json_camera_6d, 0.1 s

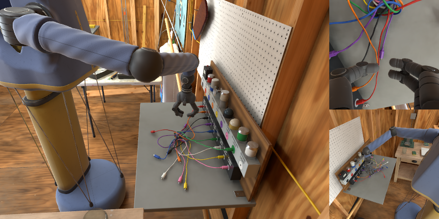R 126 37 1330, 0 80 59, -96 -16 22, 21, tips 0 -23 158, 15 21 160, -15 21 160. Base. Camera 837, 1 -84 -54
{"arm": {"position": [0.126, 0.037, 1.330], "rotation": [-0.273, 0.572, -0.773, -0.962, -0.160, 0.221], "gripper": 0.021, "thumb": [0.000, -0.023, 0.158], "index": [0.015, 0.021, 0.160], "middle": [-0.015, 0.021, 0.160]}, "base": [0.000, 0.000, 0.000]}

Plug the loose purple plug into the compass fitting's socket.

{"arm": {"position": [0.101, 0.046, 1.332], "rotation": [-0.347, 0.563, -0.750, -0.938, -0.195, 0.288], "gripper": 0.022, "thumb": [0.000, -0.023, 0.159], "index": [0.015, 0.021, 0.160], "middle": [-0.015, 0.021, 0.160]}, "base": [0.000, 0.000, 0.000]}
